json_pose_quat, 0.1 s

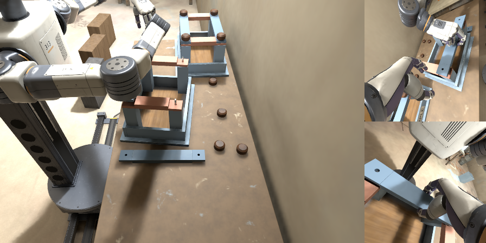R 392 54 217, 1 0 -100, -99 13 -1, 44, tips 15 18 124, 23 77 126, 6 77 125, -10 43 56, -22 42 51. L 420 260 310, 0 0 -100, -65 76 0, 63, tips 15 -8 124, 24 -86 126, 6 -86 126, -10 -40 66, -21 -39 60. Camera 560 -798 821, 2 68 -73, 100 -3 -1
{"right": {"position": [0.392, 0.054, 0.217], "rotation": [0.004, -0.659, 0.752, -0.005], "gripper": 0.044, "thumb": [0.015, 0.018, 0.124], "index": [0.023, 0.077, 0.126], "middle": [0.006, 0.077, 0.125], "ring": [-0.010, 0.043, 0.056], "little": [-0.022, 0.042, 0.051]}, "left": {"position": [0.420, 0.260, 0.310], "rotation": [0.001, -0.344, 0.939, 0.001], "gripper": 0.063, "thumb": [0.015, -0.008, 0.124], "index": [0.024, -0.086, 0.126], "middle": [0.006, -0.086, 0.126], "ring": [-0.010, -0.040, 0.066], "little": [-0.021, -0.039, 0.060]}}

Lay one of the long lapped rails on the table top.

{"right": {"position": [0.390, 0.054, 0.217], "gripper": 0.030, "thumb": [0.017, 0.044, 0.118], "index": [0.023, 0.063, 0.123], "middle": [0.006, 0.064, 0.122], "ring": [-0.010, 0.043, 0.055], "little": [-0.021, 0.041, 0.051]}, "left": {"position": [0.419, 0.260, 0.310], "index": [0.024, -0.085, 0.126], "middle": [0.006, -0.085, 0.126], "little": [-0.022, -0.039, 0.060]}}
